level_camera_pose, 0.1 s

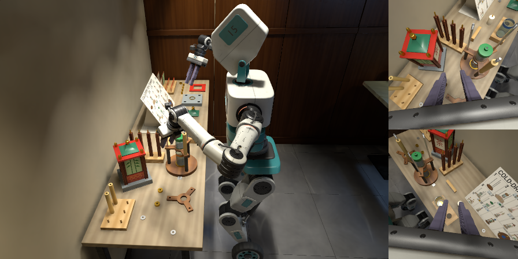R -52 693 1534, -38 87 -33, -66 0 75, 28. L -153 776 1037, -29 87 41, 81 -1 59, 38. Base. Camera 1060, -2 56 83, 100 3 0
R487673633462587467434500575028 L462694509471587541581499559038 B500500500

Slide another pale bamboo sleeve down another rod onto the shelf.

L451698503464587534569500572038
